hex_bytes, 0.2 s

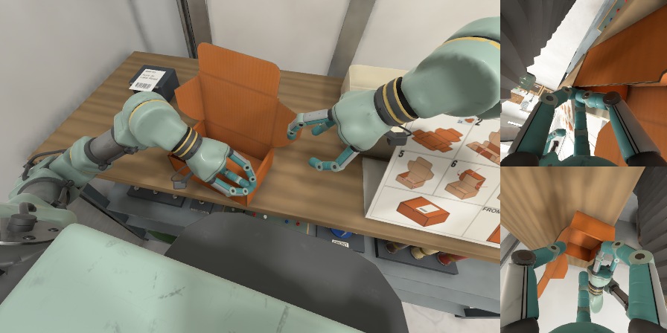R 116 329 285, -49 82 29, -57 -5 -82, 61, tips 0 -39 147, 33 19 147, -33 19 146. L -10 442 254, 68 73 -13, -52 59 62, 5, tips 0 -6 139, 3 -13 146, -6 -11 149. Base. Head 19 55. Camera 1363, 0 82 57, 100 0 0

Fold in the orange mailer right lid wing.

79075B7FE7F078A65F926800800800800800800800800800800800800800800800B26800800800800800800800800800800800800800800
